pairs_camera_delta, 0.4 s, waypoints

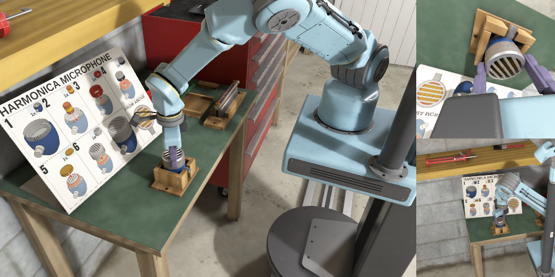R -95 24 916, 1 79 61, 13 60 -79, 58. Base. Camera 667, -1 -79 -61

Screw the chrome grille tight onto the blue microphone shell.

position x=+3 y=+0 z=+0 rotation rx=+0.1 ry=+5.5 rz=+4.3 grip=-5 | base forward=+0 left=+0 turn_left=+0.0
